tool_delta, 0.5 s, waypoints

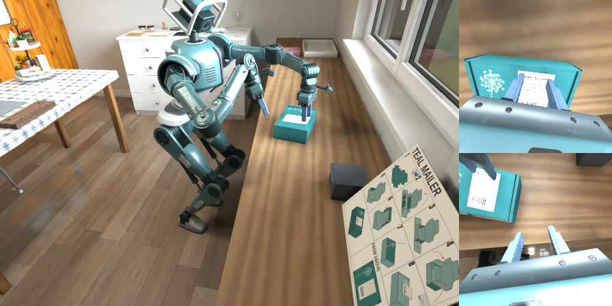R 131 523 1092, 39 90 -19, -4 -18 -98, 50. L 329 602 1181, 4 100 -1, -54 1 -84, 45. Base. Camera 694, -2 56 83, 100 4 0

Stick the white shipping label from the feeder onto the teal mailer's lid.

R500500500 L500500512500501500500 B500500500
